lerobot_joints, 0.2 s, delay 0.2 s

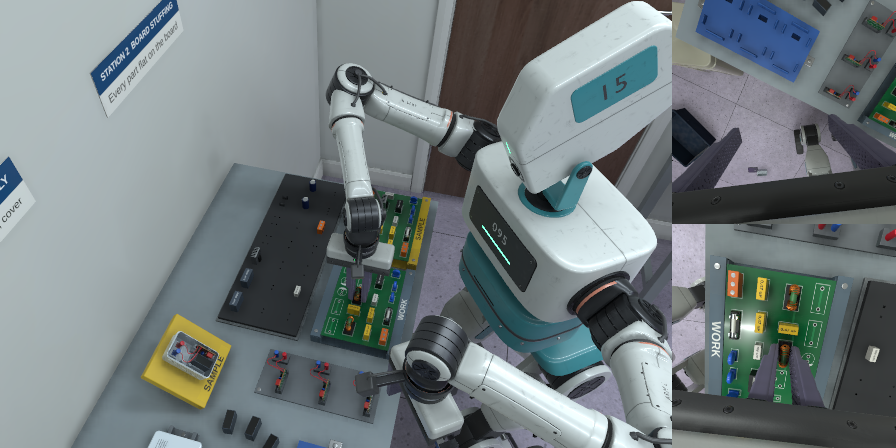R joints 116 32 -111 116 -73 75 23, 380 -108 31, 0 0 -100, 82 -58 0, 17. L joints 127 48 -102 97 -64 102 -131, 436 251 190, 0 0 -100, 0 -100 0, 128. Torso joints 258. Base. Camera 659 508 1040, -23 -62 -75, -94 34 0
{"right_j1.pos": 115.6, "right_j2.pos": 31.9, "right_j3.pos": -110.6, "right_j4.pos": 115.8, "right_j5.pos": -72.9, "right_j6.pos": 75.3, "right_j7.pos": 22.9, "right_grip.pos": 13, "left_j1.pos": 126.5, "left_j2.pos": 48.0, "left_j3.pos": -102.4, "left_j4.pos": 96.8, "left_j5.pos": -64.1, "left_j6.pos": 102.2, "left_j7.pos": -131.0, "left_grip.pos": 100, "t1.pos": 257.8, "forward.pos": 0.0, "left.pos": 0.0, "turn_left.pos": 0.0}

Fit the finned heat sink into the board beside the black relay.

{"right_j1.pos": 116.3, "right_j2.pos": 32.2, "right_j3.pos": -109.7, "right_j4.pos": 115.5, "right_j5.pos": -71.8, "right_j6.pos": 76.3, "right_j7.pos": 22.5, "right_grip.pos": 20, "left_j1.pos": 126.5, "left_j2.pos": 48.0, "left_j3.pos": -102.4, "left_j4.pos": 96.8, "left_j5.pos": -64.1, "left_j6.pos": 102.2, "left_j7.pos": -131.0, "left_grip.pos": 100, "t1.pos": 257.8, "forward.pos": -0.1, "left.pos": 0.0, "turn_left.pos": 0.0}
